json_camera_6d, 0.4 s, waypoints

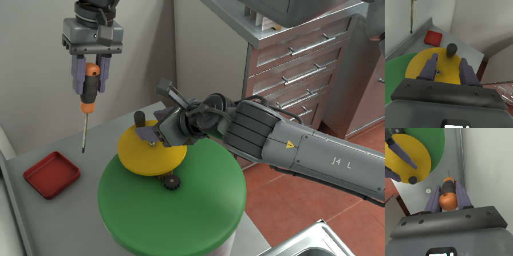R -197 -82 738, -21 84 51, -82 13 -56, 33. L -86 -6 818, -65 5 75, 58 -60 55, 50. Base. Camera 920, 0 -67 -74
{"right": {"position": [-0.197, -0.082, 0.738], "rotation": [0.535, 0.532, -0.657, -0.819, 0.133, -0.559], "gripper": 0.033}, "left": {"position": [-0.086, -0.006, 0.818], "rotation": [-0.483, -0.797, -0.362, 0.581, -0.601, 0.548], "gripper": 0.050}, "base": [0.000, 0.000, 0.000]}

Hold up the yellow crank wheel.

{"right": {"position": [-0.260, -0.062, 0.798], "rotation": [0.494, 0.315, -0.811, -0.841, -0.064, -0.537], "gripper": 0.000}, "left": {"position": [-0.109, -0.014, 0.841], "rotation": [-0.486, -0.796, -0.362, 0.578, -0.603, 0.550], "gripper": 0.010}, "base": [0.000, 0.001, 0.000]}
